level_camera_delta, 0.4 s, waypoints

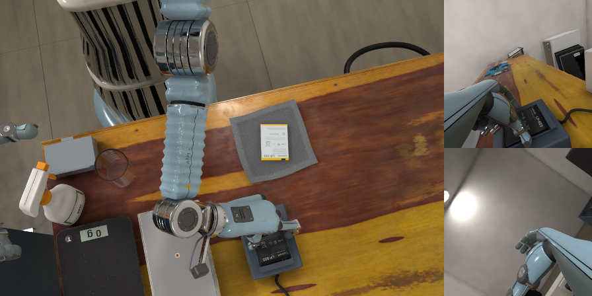R -233 463 75, 98 -12 -13, -12 4 -99, 108, tips 16 23 126, 25 155 127, 7 155 127, -11 156 122, -28 156 103. L 97 915 44, 10 94 -32, -96 1 -27, 34, tips 18 -49 128, 16 -131 127, 6 -68 77, -9 -65 57, -23 -63 51. Camera 979, 0 97 26, 100 0 0

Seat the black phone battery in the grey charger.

R500500500 L499470509499503498519t498517500i500484500m500499503r500501510l502501506
